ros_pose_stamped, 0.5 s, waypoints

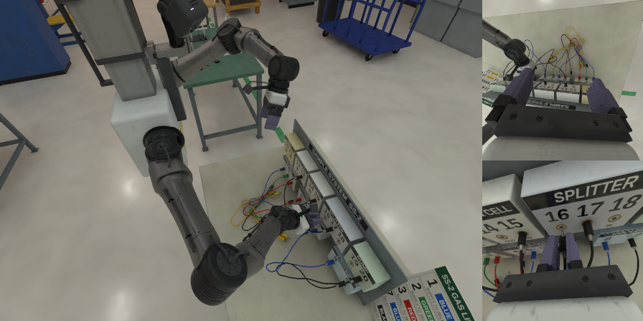R 500 -428 226, 88 0 -47, 0 -100 0, 15. L 400 -165 524, -34 -21 -92, 17 94 -28, 94. Base. Camera 175 -768 1033, 13 66 -74, 96 -26 -6
right_pose: {position: {x: 0.4996, y: -0.4277, z: 0.2263}, orientation: {x: -0.857, y: 0.000, z: -0.516, w: 0.001}}
right_gripper: {position: 0.0146}
left_pose: {position: {x: 0.4005, y: -0.1654, z: 0.5238}, orientation: {x: -0.109, y: -0.973, z: 0.127, w: 0.161}}
left_gripper: {position: 0.0940}
base: {forward: 0.0000, left: 0.0000, turn_left: 0.000}

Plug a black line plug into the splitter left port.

right_pose: {position: {x: 0.5283, y: -0.4264, z: 0.2288}, orientation: {x: -0.857, y: 0.000, z: -0.516, w: 0.001}}
right_gripper: {position: 0.0000}
left_pose: {position: {x: 0.4010, y: -0.1654, z: 0.5240}, orientation: {x: -0.109, y: -0.973, z: 0.127, w: 0.161}}
base: {forward: -0.0001, left: 0.0000, turn_left: 0.000}
